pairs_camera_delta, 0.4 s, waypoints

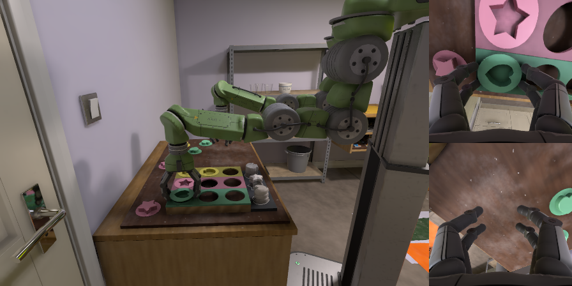R 38 -9 1096, 3 94 33, -83 -16 54, 59, tips 18 -38 147, 18 37 147, -18 37 147, -18 -37 146. L -109 169 732, 3 95 32, 99 -7 11, 74, tips 18 44 147, 18 -46 147, -18 -46 147, -18 43 147. Base. Camera 456, -3 -95 -33

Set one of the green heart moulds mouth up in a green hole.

R: position x=+0 y=+1 z=+0 rotation rx=-0.3 ry=+0.1 rz=+0.1 grip=-1 index index_x=+0 index_y=-1 index_z=-1 middle middle_x=+0 middle_y=-1 middle_z=-1 ring ring_x=+0 ring_y=+0 ring_z=+0 | L: position x=-5 y=-4 z=-3 rotation rx=+0.2 ry=+0.0 rz=-0.1 grip=+10 thumb thumb_x=+0 thumb_y=+6 thumb_z=+0 index index_x=+0 index_y=-4 index_z=+0 middle middle_x=+0 middle_y=-4 middle_z=+0 ring ring_x=+0 ring_y=+10 ring_z=+0 | base forward=+0 left=+0 turn_left=+0.0
